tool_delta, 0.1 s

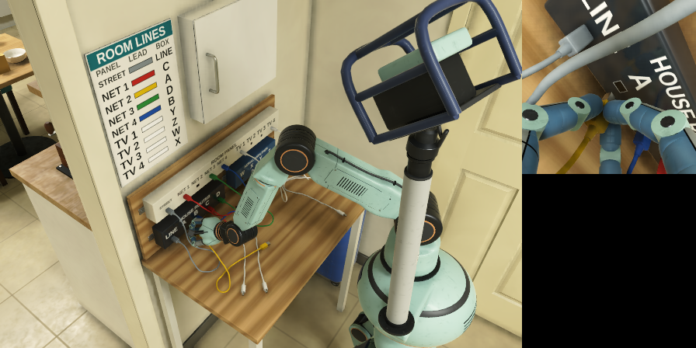R -238 1122 1031, -69 52 50, 32 -39 86, 6, tips 0 -15 146, 3 2 144, -13 9 146. Base. Camera 1200, 0 64 76, 100 1 0

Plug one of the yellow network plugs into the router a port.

R502500502499501500494t500506498i494497496m508494496
